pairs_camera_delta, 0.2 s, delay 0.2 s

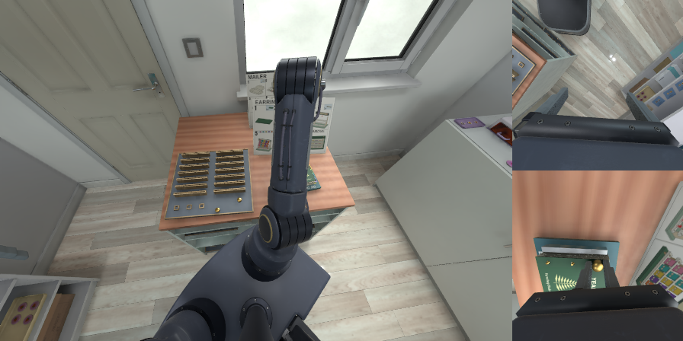R 170 -39 853, 0 56 83, -37 -77 52, 21. L -608 240 386, 0 56 83, -69 60 -40, 110. Base. Head -46 56. Camera 756, 0 -56 -83

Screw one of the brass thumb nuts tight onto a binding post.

R: position x=+0 y=+0 z=+0 rotation rx=+0.0 ry=+11.2 rz=+16.1 grip=-4 | L: position x=+0 y=+0 z=+0 rotation rx=+0.1 ry=+0.0 rz=+0.0 | base forward=+0 left=+0 turn_left=+0.0 | head pan=+0.1 tilt=+0.0
